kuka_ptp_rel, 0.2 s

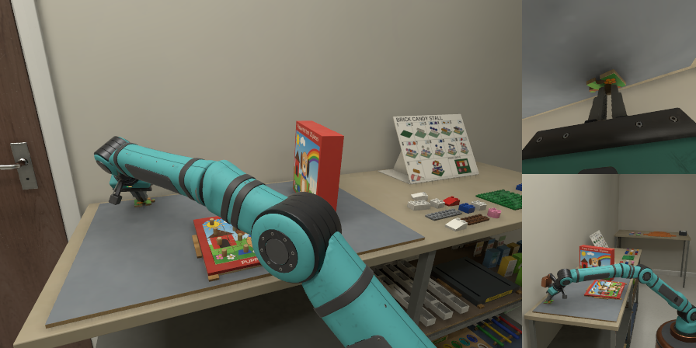R joints -54 45 45 -31 66 56, 785 824 34, 61 5 -79, -8 100 0, 10. Camera -70 429 400, 95 0 -31, 0 -100 1

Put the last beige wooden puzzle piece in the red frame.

PTP_REL {A1 0.08, A2 -0.10, A3 -2.27, A4 0.74, A5 1.82, A6 -1.88}
GRIP(0.5)
